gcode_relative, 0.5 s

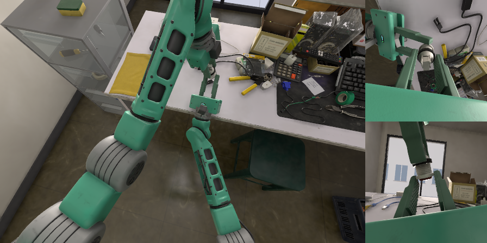R 624 -11 122, 82 0 58, -21 -93 29, 31. L 612 -2 144, 14 -32 -94, 95 -23 22, 33. Base. Camera 254 13 548, 35 8 -93, 23 -97 0

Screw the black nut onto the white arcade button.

T1 G91 G1 X0.0 Y0.0 Z0.0 A0.0 B0.0 C0.0 S0.1
T2 G91 G1 X0.7 Y0.2 Z-0.7 A15.8 B-11.7 C-58.5 S25.1
